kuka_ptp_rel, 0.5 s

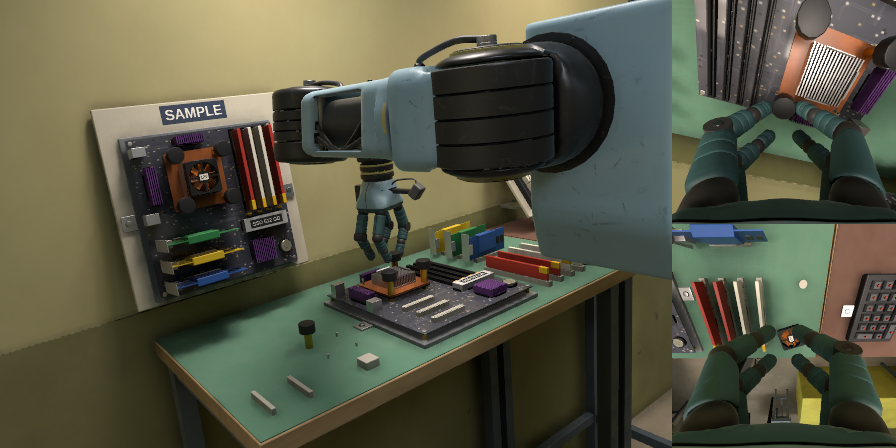R joints 100 82 -96 124 -87 92 -49, 385 -326 126, 0 0 -100, 0 -100 0, 16, tips 19 -16 131, 19 16 131, -19 16 131, -19 -17 131. L joints 90 6 -97 64 -87 84 164, 532 -6 73, 0 0 -100, -28 96 0, 22, tips 19 19 131, 19 -19 132, -19 -18 131, -19 18 131. Torso joints 687. Base. Camera -227 592 350, 82 -54 -22, -57 -82 -11

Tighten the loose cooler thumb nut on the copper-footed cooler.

R: PTP_REL {A1 0.02, A2 0.17, A3 0.02, A4 0.15, A5 0.00, A6 0.01, A7 -0.01}
L: PTP_REL {A1 -0.64, A2 -2.68, A3 0.88, A4 -1.40, A5 -0.75, A6 0.30, A7 -57.24}
L: GRIP(2.6)
L: SET_thumb({thumb_x 0.1, thumb_y -30.6, thumb_z -19.0})
L: SET_index({index_x 0.0, index_y 45.3, index_z -33.6})
L: SET_middle({middle_x 0.0, middle_y 38.9, middle_z -28.3})
L: SET_ring({ring_x 0.0, ring_y -39.0, ring_z -28.2})
